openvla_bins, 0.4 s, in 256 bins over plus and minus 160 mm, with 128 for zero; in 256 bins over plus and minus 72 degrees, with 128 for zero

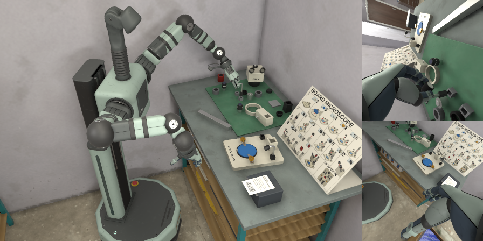R 9 157 1303, -43 59 68, 84 -3 55, 81, tips 13 -10 103, 18 89 104, 3 90 105, -11 90 102. L 305 -198 1919, 45 59 67, -31 -60 74, 17, tips 12 -24 104, 19 -53 105, 5 -54 105, -8 -36 47. Base. Camera 1209, -4 -77 -64

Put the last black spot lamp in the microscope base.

128 128 128 128 128 128 255 128 128 128 128 128 128 128 128 128 128 128 128 139 164 78 131 131 130 7 128 128 128 128 128 128 128 128 128 128 128 128 128 128 128
